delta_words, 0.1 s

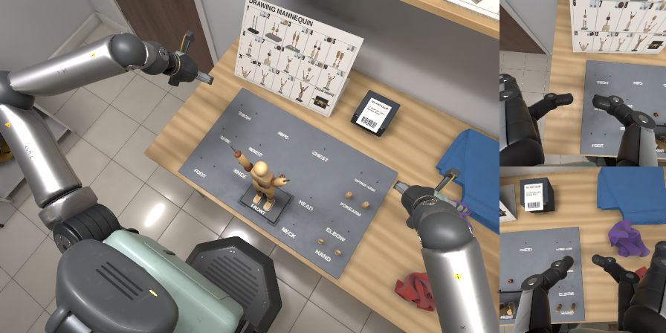R 357 782 183, 29 86 42, 82 0 -57, 28, tips 0 -24 145, 23 102 129, 0 22 146, -23 101 131. L -217 783 576, 28 86 42, 83 0 -56, 26, tips 0 23 129, 23 -100 132, 0 -21 131, -23 -103 129. Base. Camera 1049, -8 94 32, 100 9 0

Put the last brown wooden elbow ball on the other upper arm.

R right 4 down 4 away 5 tipaway 0 close 1t500500500i500500500m500500500r500502498 L right 3 down 4 away 5 tipaway 0 open 1t500500500i500496496m500500500r500500500 B522499500
